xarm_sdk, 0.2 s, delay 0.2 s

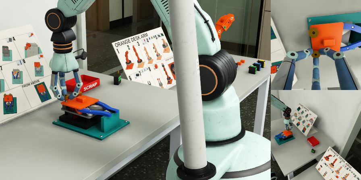R 445 47 944, 0 -1 -100, -82 58 -1, 19, tips 0 -17 146, 15 9 146, -14 9 146. Base. Camera -450 970 1443, 52 -78 -35, -83 -56 1
arm.set_servo_cartesian([444.8, 46.6, 943.9, -179.6, -0.3, -125.2])
arm.set_gripper_position(112)
arm.move_thumb(0.0, -17.5, 146.2)
arm.move_index(15.3, 8.7, 145.8)
arm.move_middle(-14.4, 8.9, 146.1)
base.move(0.0, 0.0, 0.0)

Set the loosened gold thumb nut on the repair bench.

arm.set_servo_cartesian([445.1, 46.9, 948.0, -179.6, -0.4, -126.6])
arm.set_gripper_position(24)
arm.move_thumb(0.0, -5.4, 141.2)
arm.move_index(3.3, -1.3, 138.8)
arm.move_middle(-2.3, -1.0, 139.1)
